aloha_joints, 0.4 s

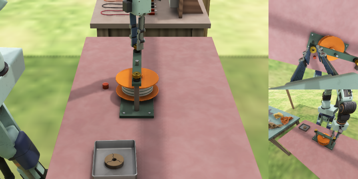R joints -34 41 9 85 -7 55 9, 460 364 164, 0 0 -100, 60 -80 0, 26. Torso joints 395. Base. Camera 570 -1074 805, -7 86 -50, 100 8 -1
[-0.598, 0.716, 0.158, 1.484, -0.131, 0.955, 0.156, 0.19, 0.395, 0.000, 0.000, 0.000]

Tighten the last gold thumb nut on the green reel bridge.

[-0.722, 0.708, -0.032, 1.489, 0.034, 0.943, 0.878, 0.00, 0.395, 0.000, 0.000, 0.000]
